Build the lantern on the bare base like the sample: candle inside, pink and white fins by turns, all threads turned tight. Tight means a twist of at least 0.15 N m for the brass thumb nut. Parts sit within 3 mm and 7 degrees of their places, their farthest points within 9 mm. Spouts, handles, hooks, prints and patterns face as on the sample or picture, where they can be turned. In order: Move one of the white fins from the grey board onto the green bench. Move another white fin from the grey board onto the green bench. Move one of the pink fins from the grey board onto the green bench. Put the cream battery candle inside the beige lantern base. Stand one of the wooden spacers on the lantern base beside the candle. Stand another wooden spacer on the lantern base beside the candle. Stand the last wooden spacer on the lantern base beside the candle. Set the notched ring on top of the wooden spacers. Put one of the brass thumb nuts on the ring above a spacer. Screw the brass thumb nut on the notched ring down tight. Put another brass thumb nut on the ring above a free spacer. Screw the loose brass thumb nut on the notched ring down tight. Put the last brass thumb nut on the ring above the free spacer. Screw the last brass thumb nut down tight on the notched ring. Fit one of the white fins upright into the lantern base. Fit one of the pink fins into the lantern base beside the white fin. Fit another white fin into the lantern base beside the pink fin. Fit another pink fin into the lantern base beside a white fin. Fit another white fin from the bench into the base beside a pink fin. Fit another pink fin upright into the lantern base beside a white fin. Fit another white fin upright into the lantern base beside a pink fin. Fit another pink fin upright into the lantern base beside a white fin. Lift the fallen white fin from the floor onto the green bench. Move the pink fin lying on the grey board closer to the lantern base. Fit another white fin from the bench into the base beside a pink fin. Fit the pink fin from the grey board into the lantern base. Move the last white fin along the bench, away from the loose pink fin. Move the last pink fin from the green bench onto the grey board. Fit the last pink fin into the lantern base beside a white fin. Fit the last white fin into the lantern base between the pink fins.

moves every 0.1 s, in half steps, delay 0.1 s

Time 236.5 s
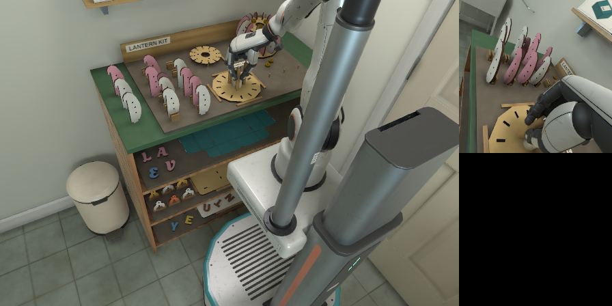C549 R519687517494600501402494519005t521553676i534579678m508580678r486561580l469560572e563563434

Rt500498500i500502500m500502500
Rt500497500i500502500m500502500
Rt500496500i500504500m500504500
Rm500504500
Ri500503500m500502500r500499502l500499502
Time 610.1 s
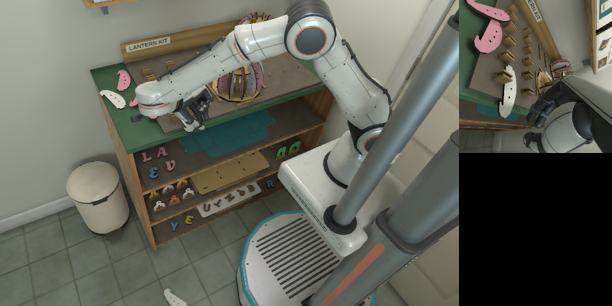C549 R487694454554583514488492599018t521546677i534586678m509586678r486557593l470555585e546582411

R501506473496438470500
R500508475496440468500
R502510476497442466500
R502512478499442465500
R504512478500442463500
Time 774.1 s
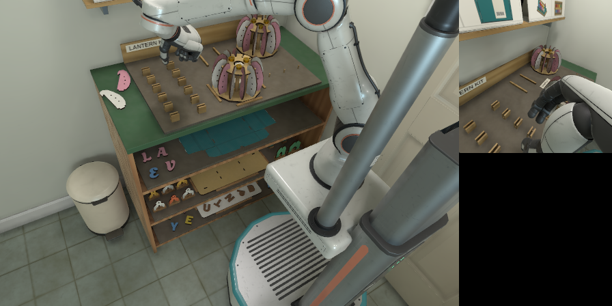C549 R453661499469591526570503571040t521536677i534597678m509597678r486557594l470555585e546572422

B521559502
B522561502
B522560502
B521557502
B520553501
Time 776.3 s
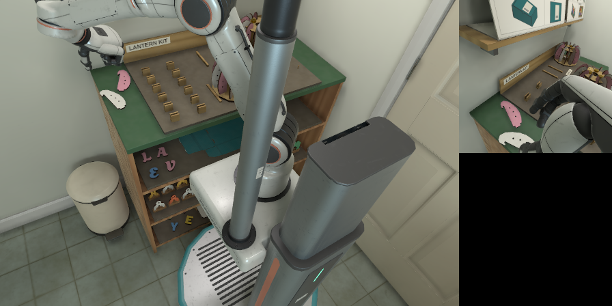C549 R399661488469592526570503572063t521513679i530623681m507571651r486557594l470555585e493572412

Rt501479496i493518495m501496473
Rt500490498m501498491
Ri498502499m501499494
hold
hold
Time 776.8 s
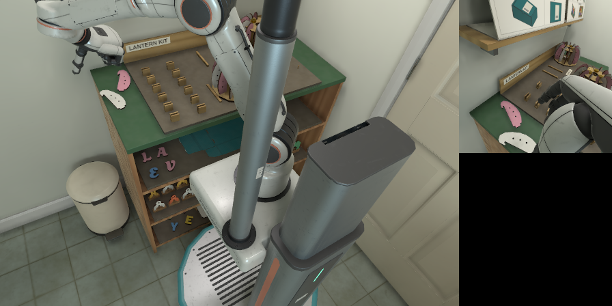C549 R399661488469592526570503572099t521484675i522649676m509561607r486557594l470555585e493572412

R504504501t500507501i499490502
R503512503t500512501i499485502
R503516505t500516501i500483501
R503516505t500513500i500487500
R503516503t500513500i500488500
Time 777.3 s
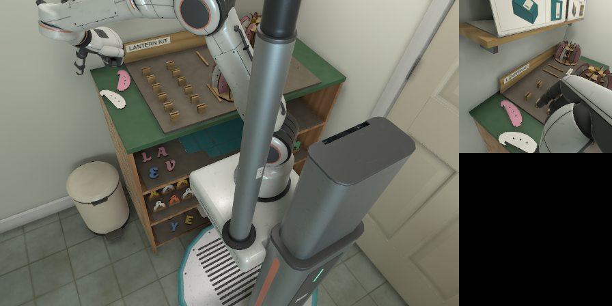C549 R399664489469592526570503572077t521499677i521631678m509562605r486557594l470555585e492573413

R503516503t500513500i500487500
R503516505t500514500i500487500
R505516505t500512500i500488500
R505516505t500510500i500488500
R503514505t500510500i500488500
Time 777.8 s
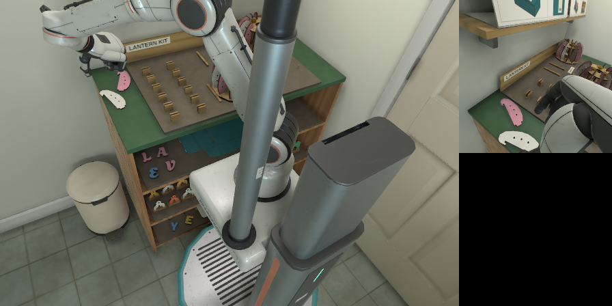C549 R399669490469592526570503572048t521518676i521612678m509562605r486557594l470555585e490574414

R503514505t500509500i500488500
R503516503t500509500i500495500
R503516505t500510500i500495500
R503516505t500502500i500496500
R503514505t501512498i502483497m500500497r500500497l500500498
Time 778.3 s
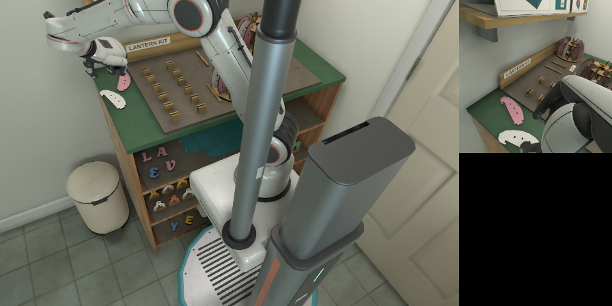C549 R399674492469592526569503572027t521532677i521600678m509561605r486557594l470555585e489575415

R505516504t500502500i500498500m499500500r500499500l500500501
R505516505t500508499i500493499m499500500r500500499l500500499
R503516505t499498501i498507501m500500502r500500502l500500501
R503516505i499504501
R503516503r500500501
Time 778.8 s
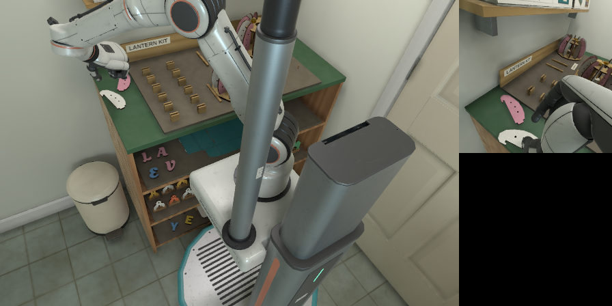C549 R399679493469592526569503572018t521538676i522593677m509561605r486557593l469555584e487577416

R503514505
R503514505i500501500
R503516505
R503516503
R503516505
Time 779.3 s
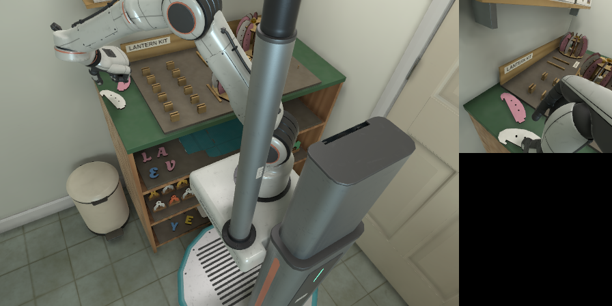C549 R399684494469592526570503572022t521536677i522597678m509561605r486557594l469555584e485579418

R503516505
R503514505
R503514505
R503516505
R503516505
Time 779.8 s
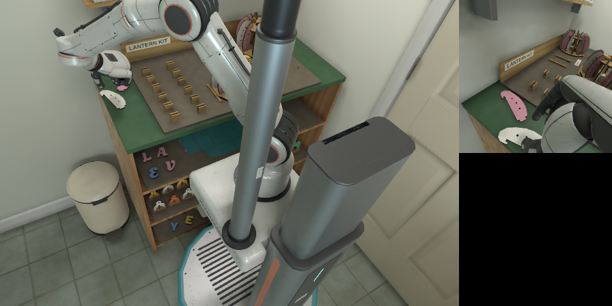C549 R399689496469592526570503572022t521536677i522597678m509561605r486557594l469555584e483580419

R503514505
R505516505
R505516505
R503516505
R503514505
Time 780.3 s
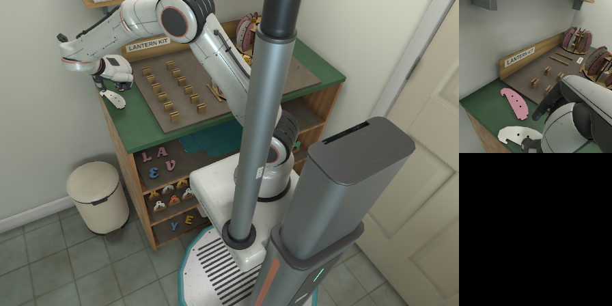C549 R399694497469592526570503572022t521536677i522597678m509561605r486557594l469555584e481582420

R503514505
R503516503
R503516503
R503514505
R503512505
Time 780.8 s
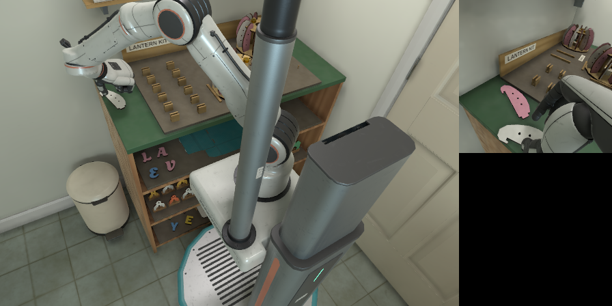C549 R400698499469592526570503572022t521536677i522597678m509561605r486557594l469555584e480584422

hold
R502500499
R502498499
hold
hold
R502502499
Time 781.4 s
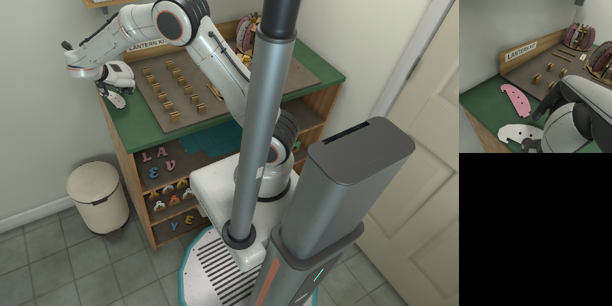C549 R399700499469592526569503572022t521536677i522597678m509561605r486557594l469555584e479585422

R502508499502502501500
R502510499
R502510499
R502508501
R502510501
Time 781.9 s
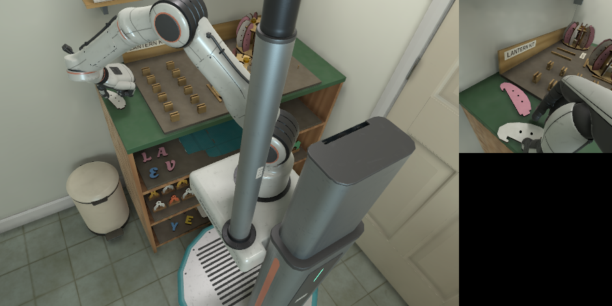C549 R399703499469591527570502571022t521536677i522597678m509561605r486557594l469555584e478586422

R502508499
R504508499
R504510499
R502510501
R502506499
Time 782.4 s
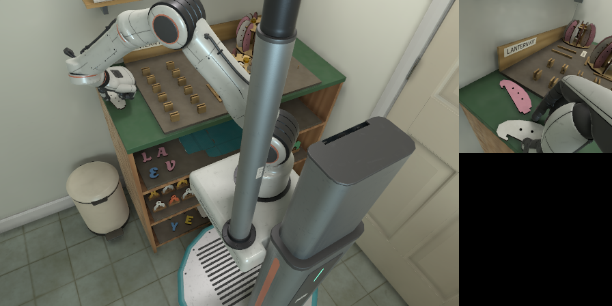C549 R400706499470591527570502571022t521536677i522597678m509561605r486557594l469555584e477588423

R502504499
R502504499
R502498499
hold
R502498501
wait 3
R502496499i499501500
Rt500503500i499497500
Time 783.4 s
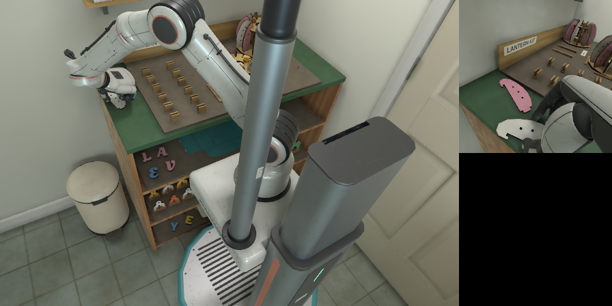C549 R400707499470591527570502571022t521536677i522597678m509561605r486557594l469555584e476588423

Rt500505500i500495500
R502496501t500505500i500494500
Rt500505500i500494500
Rt500504500i500500499
Rt500504500i500502500
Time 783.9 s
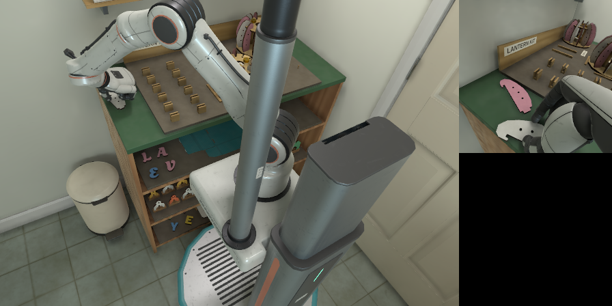C549 R400706500469591527570502571013t521542677i521591678m509561605r486557594l469555584e477588423

Rt500504500
R502498499t500504500
Rt500504500
Rt500505500
Rt500501499i500497499
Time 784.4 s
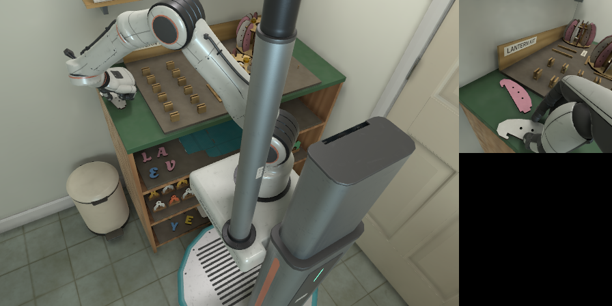C549 R399706499469591527570502571010t522547677i522594678m509562606r486557594l469555584e477588423

Rt500504498i501493498m500500497r500500497l501500498
Rt500504498m500499495r500500496l501501496
Rr500500496
Rm500500495r500500496l501501496
Rm500500495r500500496l501501497
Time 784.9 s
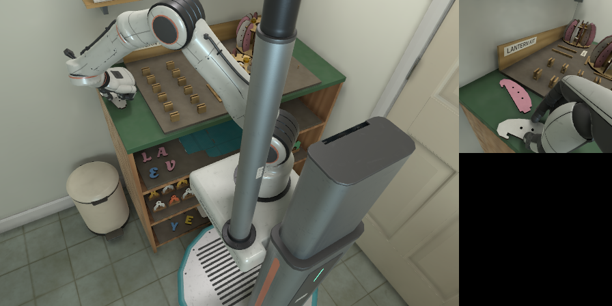C549 R400706499469591527570502571008t522547676i522591678m509561600r486557589l470556580e477588423

Rr500501496l500501497
Rm500500496r500501496l500501497
hold
Rm500501497r500501497l500501498
hold
hold
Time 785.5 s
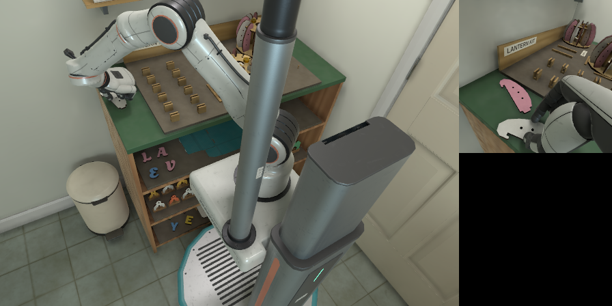C549 R400706499470591527570502571009t522547676i522591678m510562593r486558583l469559575e477588423

Rm500501499r499502499
R504496499
R507492498
R509488496
R514486496
R518484497
R520480495
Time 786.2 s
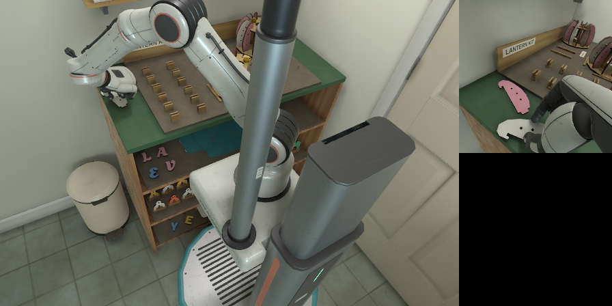C549 R402704499469591527570502571009t521547676i522591678m510563593r485560582l469559575e479585422

R518480495
R514488496
hold
hold
hold
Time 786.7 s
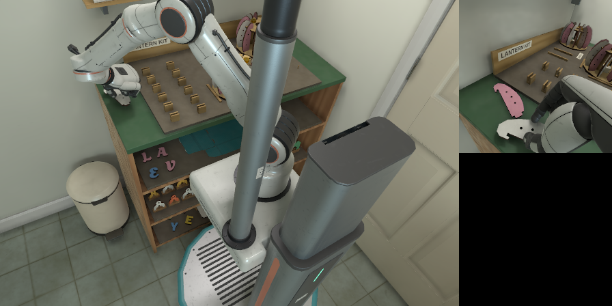C549 R404701498469591527570502571009t521547676i522591678m510563593r485560582l469559575e481583421

R507494498495486503500
R514492494490472506500
R521490491487462509500t500505499i500495499
R522490488483454510500t500507499i500494499m500500499r500500499l501500499
R522490488483450510500t501508498i501492498m500501498r500501498l500500498
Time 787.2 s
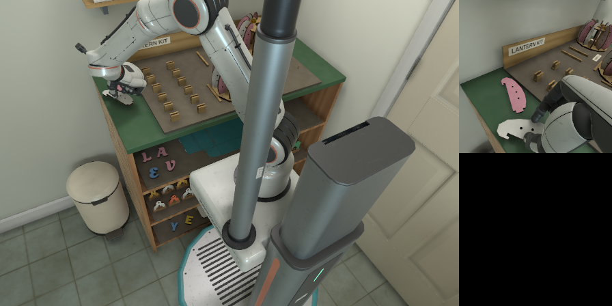C549 R407700495460591509548513587009t521547676i522591678m510563592r485560582l469559575e492575421

R522488490483452510500t501509498i501491498m500501497r500501497
R519490491485456508500t501510497i501490497l500501498
R515490492488460507500t501511497i501489497
R513492491489466503500r500501499
R512492495491472504500
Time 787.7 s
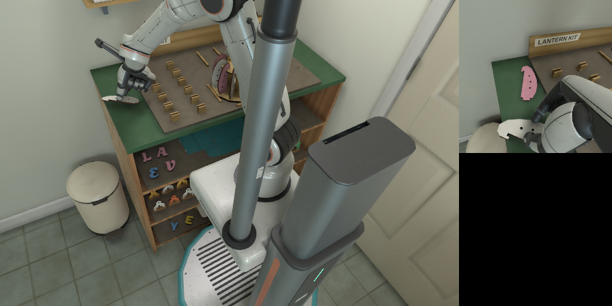C549 R411699491457588481511526596009t521547677i521591678m510564590r486561580l469560573e503570423

R510492494491474504500
R510494494491476502500
R508494494491476502500
R508494494491474502500
R509494492491470502500
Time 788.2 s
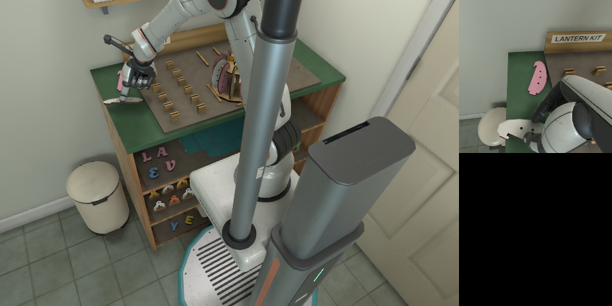C549 R413698489462586464489534593009t521547677i521591678m510564589r486561579l469560572e506570426

R509496490491468502500
R510496486489462501500
R511494484488454499500
R511494482488448499500
R510494478488448499500
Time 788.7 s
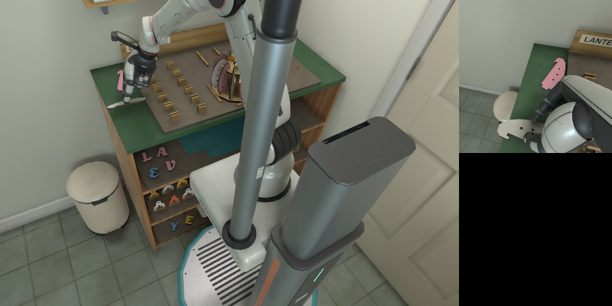C549 R416697484481582446456542579009t521547677i521591678m510564589r486561579l469560572e505573432

R511496476488448499500
R511498474490448497500
R512500472492446498500
R510498472494446498500
R511498470496446499500
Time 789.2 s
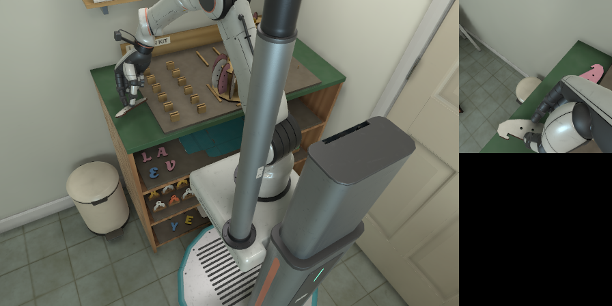C549 R420696477512578438425548546009t521547677i521591678m510564589r486561579l469560572e500579439

R511498468498448499500
R514500466499448502500
R514498465501448504500t501510497i502491498
R514498465500448508500t501511497i502489498
R517498463499448510500t501509497i501490498
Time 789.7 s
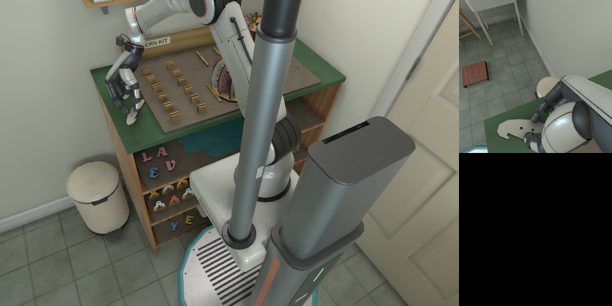C549 R424696469537579452411545505009t521547676i522591678m510564589r486561579l469560572e495581439

R518500466499448512500t501510497i501489497
R519498464500450515500t501511497
R519500462498450516500i502489497
R521500464495452517500
R520500466493452519500
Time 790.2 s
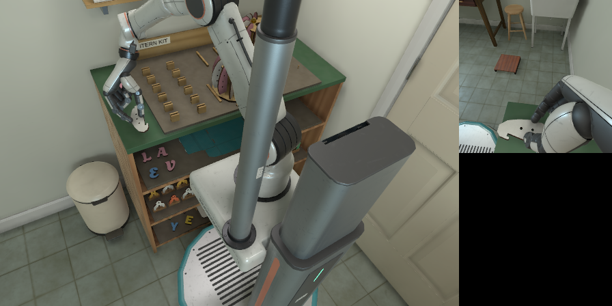C549 R429697460544585471413532462009t521547676i522591678m510564589r486561579l469560572e494581437

R521500464490454520500
R520502466486454519500
R522502467484454518500
R521506469482456518500
R521512469482458518500
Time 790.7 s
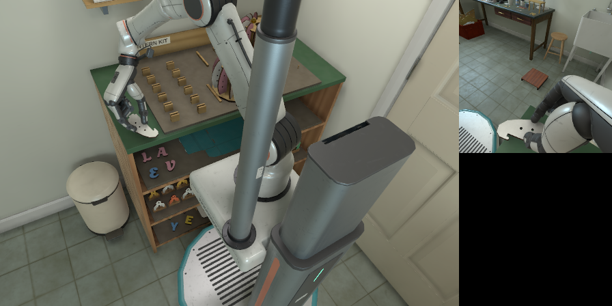C549 R434698452538590480435511425009t521547676i522591678m510564589r486561579l469560572e493581436

R517520478486468513500
R512524487490482506500
R505518495496494501500
hold
R502498499t501510497i501490497
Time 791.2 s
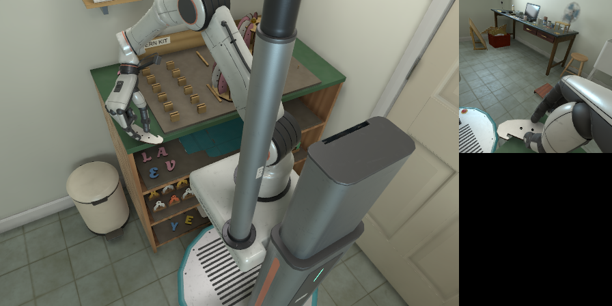C549 R436703449536591479447501415009t521547676i522591678m510564589r486561579l469560572e490585438

Rt500506498i500494498m499500499
Rt501504499i500496499m499500501r500500501
R502502501r500499501l501499501
R504506501m500499503r500499502l501499502
R504508501
R504508499
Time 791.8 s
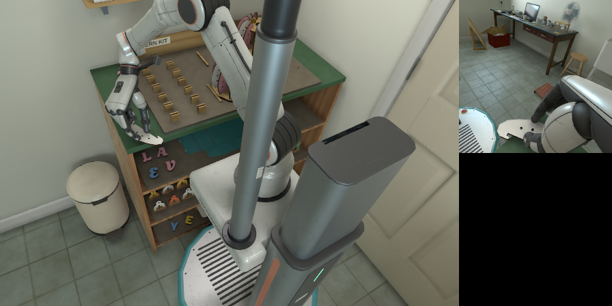C549 R436704449536591479447501415009t522547676i522591678m509563591r486560581l469559574e489585439

R502508499
R502508499499498502500
R502506501
R502506501t500504499m500500501
R502504501t500502499i500497499m500500502r500499502l501499502
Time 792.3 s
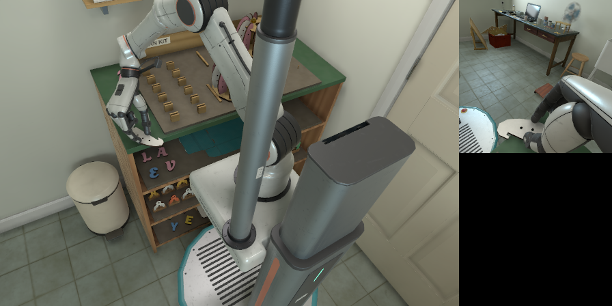C549 R436706449535591479448500415008t522547676i522591678m509563592r486560582l469559574e489587440

R502498499t500495500i500502500m500501505l501498505
Rt499489500i499507500m500499506r500498509
Rt499487500i499508500m500497507r500499506l501496505
Rm500497507r500500506l501498504
Rt500496500m500499505r500500503l501499504
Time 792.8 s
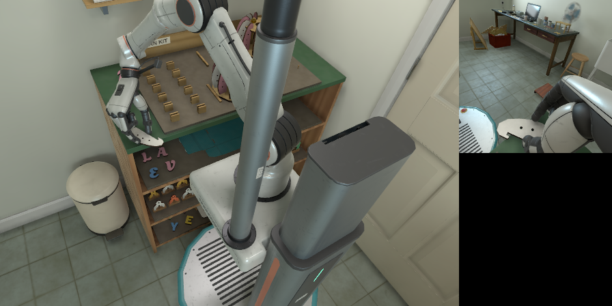C549 R436706449535591479448501415022t521536676i521598678m509560599r486558589l470555580e489586440

Rr500500503
Rm500501502
R502498501m500501502r500499502l500501502
hold
Rm499501502
R504494499
R504486499
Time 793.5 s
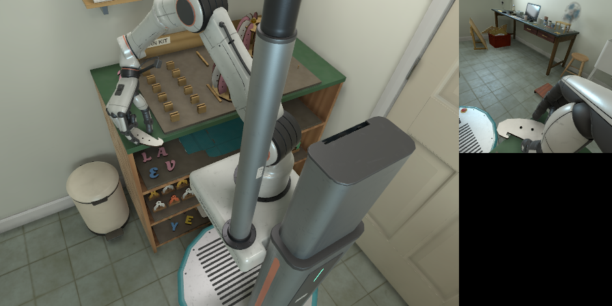C549 R436706449535591479448501415025t521534676i521600678m509561605r486557594l470556585e489586440

R502478501m500501501
R502468501
R502468499
R502480499
hold
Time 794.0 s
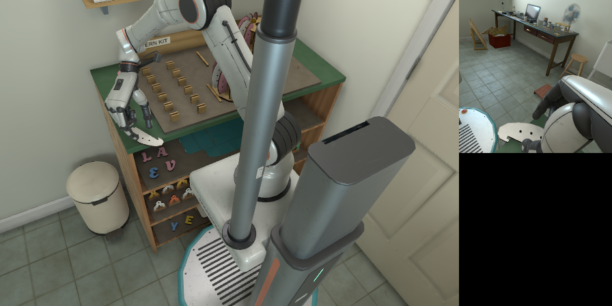C549 R436700449535591479448501415026t521534676i521600678m509561605r486557594l470556585e491583438

hold
hold
hold
R502484499
R501474502501504496500t500502500i500498500
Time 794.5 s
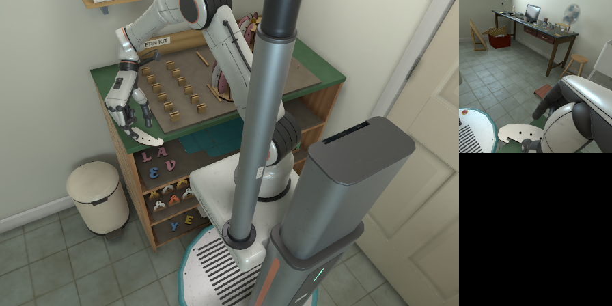C549 R436700449535591479448501415026t521534676i521600678m509562606r486557594l470556585e491583438

R493476517511518482500l500500499
R485490531519532468500t501506499i501494499m500500498r500500498l500500498
R478496540524540459500t500502500i500497500m500501500r499500500l501500500
R479498544527546456500t500503500i500497500m500500499r500500499l501500500
R481496546528550460500t499499501i499501501m500500501r500500501l500500501
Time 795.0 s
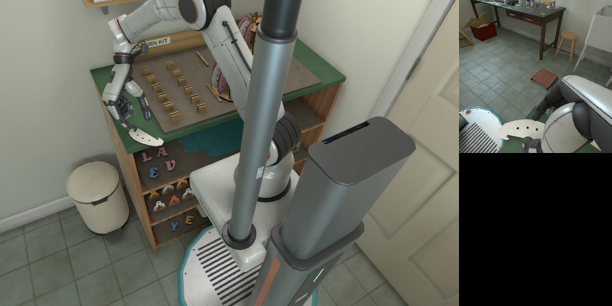C549 R433695456553583480432527432020t522538676i522596678m509562604r486557593l470556584e488585438

R481496546531552463500t500502500i500498500
R481496545533552466500t500498500i499500500
R481498545533554466500t500499500i500499500
R483500545532554469500
R485498546533556472500
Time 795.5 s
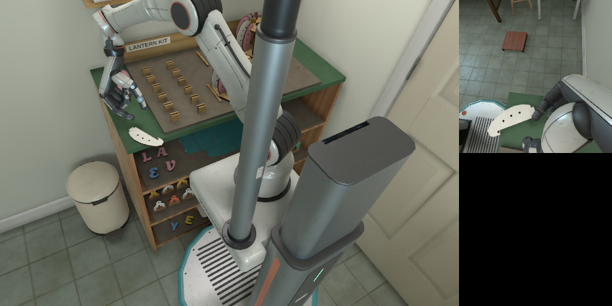C549 R428694468567568470426565482020t521537676i522597678m509561605r486557594l469556585e484590439

R486498544534556474500
R486498544536556475500
R486500544536556477500
R486498544537556481500
R486498542538556484500
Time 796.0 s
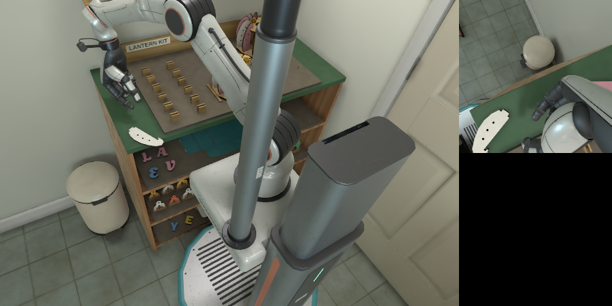C549 R423694479562564455450577540021t521537677i522596678m509561605r486557594l470556585e481594440

R487498540538556484500
R487498540539556486500
R489498540541556487500
R489498540543556489500
R485498537542556491500
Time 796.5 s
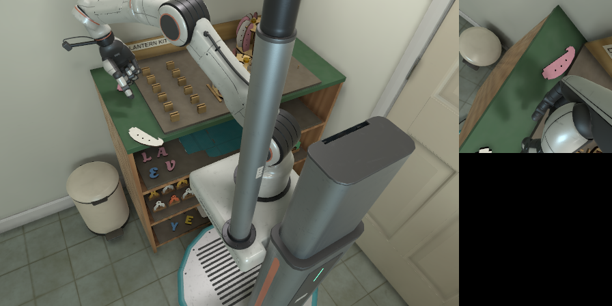C549 R417694490545574450494558581021t521537677i522596678m509561605r486557594l470556585e477597439

R485496537543556496500
R488498536544554498500
R488500536546554500500
R486500534545556502500
R487500532545554504500
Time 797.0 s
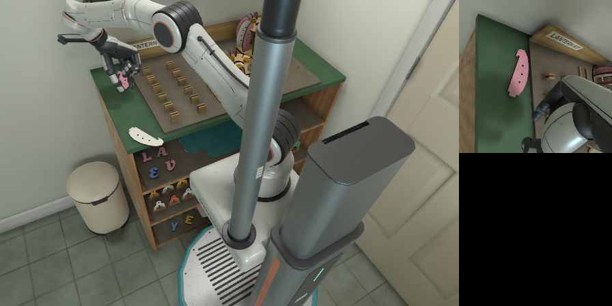C549 R411695501522592467541522588021t521537677i522596678m509561605r486557594l470556585e473601438

R487502530544552506500
R487502530545552511500
R490504528544552514500
R490506526543554516500
R490508526543552518500
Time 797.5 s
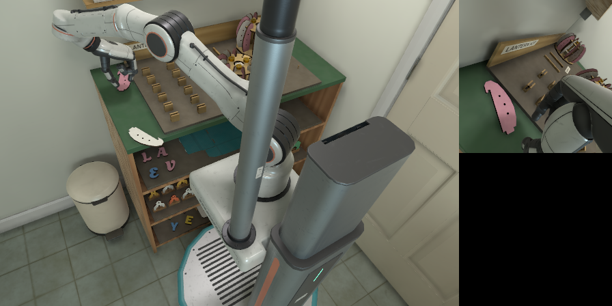C549 R406696511503600501580497560021t521537677i522596678m509561605r486557594l470556585e468608437

R490510526542552520500
R490512526542550522500
R490514537534542520500
R489514545525530515500
R494510544514516508500
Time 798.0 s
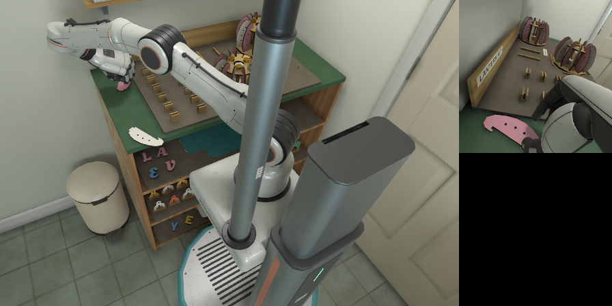C549 R402699522493593537598500519021t521537677i522596678m509561605r486557594l470556585e463621439

R497506532
R499500516
hold
hold
hold
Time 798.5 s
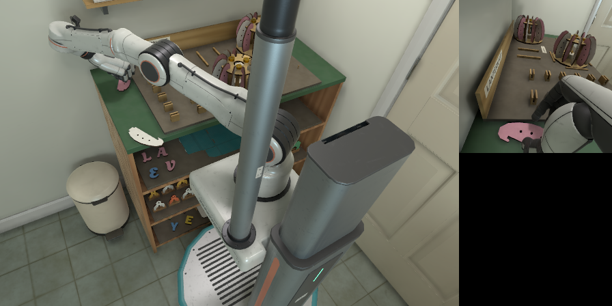C549 R401701528493591541599501515021t521537677i522596678m509561605r486557594l470556585e462627441

hold
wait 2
R502502501500498500500
R502506501
R504508501
R504508499
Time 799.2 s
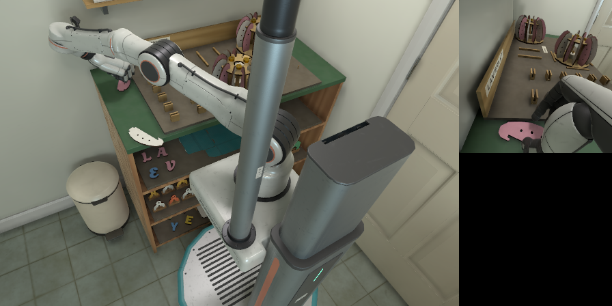C549 R401702528493591540599501516021t521537677i522596678m509561605r486557594l470556585e462628441

R504510499
R502510499
R502508499
R502508499
R502508499
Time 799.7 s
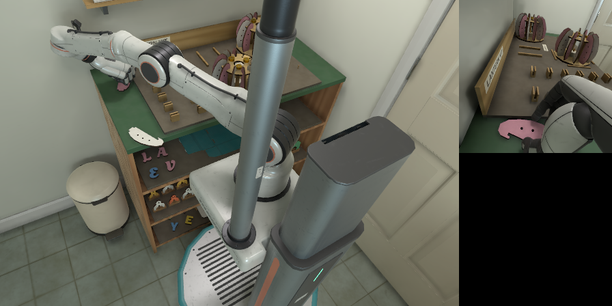C549 R401705528493591541599501516021t521537677i522596678m509561605r486557594l470556585e462629441

R502506499
R504506499
R502498499i499501500
Ri499502500
Ri499502500
